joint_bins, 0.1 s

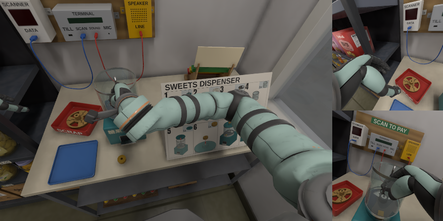R joints 69 33 -59 126 51 -121 152, 487 12 240, 46 42 -79, 88 -32 34, 0, tips 12 34 103, 18 44 105, 4 43 103. L joints 54 73 -29 132 84 -111 154, 500 240 279, 40 -41 -82, -70 -71 1, 46, tips 13 -10 105, 18 -68 105, 3 -69 105. Torso joints 245. Base. Head -19 42. Camera 136 -26 568, 61 -24 -75, -32 -95 4

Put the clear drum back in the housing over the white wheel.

127 128 127 129 126 129 129 0 128 128 128 128 128 128 128 128 128 128 128 128 128 128 128 128 146 128 128 128 128 128 128 128 128 128 128 128 128 128 128 128
